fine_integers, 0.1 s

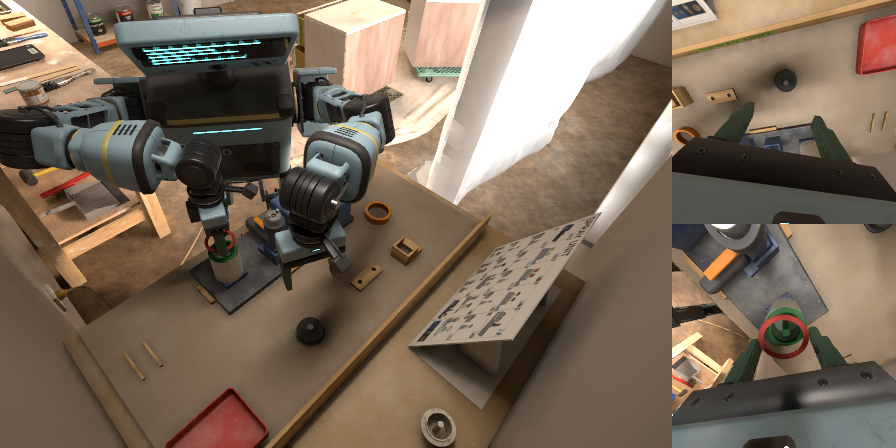R 451 -36 173, 1 0 -100, 98 19 0, 67. L 628 143 235, 0 1 -100, 19 -98 -1, 79. Base. Camera 1036 79 835, -65 17 -74, 20 98 5
45099,-3627,17345,19900,24229,6,6729,62759,14319,23504,-31197,-2958,-73,7947,0,0,0

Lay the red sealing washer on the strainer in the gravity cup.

45388,-3578,16745,19880,24262,-24,6561,62758,14326,23503,-31197,-2959,-73,7947,-5,2,-1
